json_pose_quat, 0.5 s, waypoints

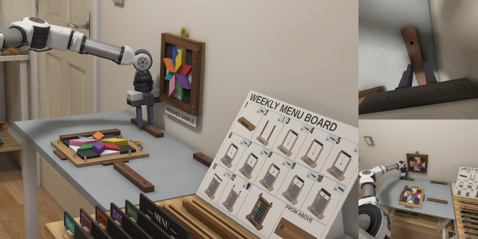R 821 251 20, 7 1 -100, 98 19 7, 27. Base. Camera 294 -1666 598, 31 91 -27, 95 -31 4
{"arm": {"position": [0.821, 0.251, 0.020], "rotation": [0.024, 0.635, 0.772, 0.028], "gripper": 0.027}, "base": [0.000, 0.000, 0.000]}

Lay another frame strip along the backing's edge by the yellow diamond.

{"arm": {"position": [0.779, 0.224, 0.070], "gripper": 0.019}}
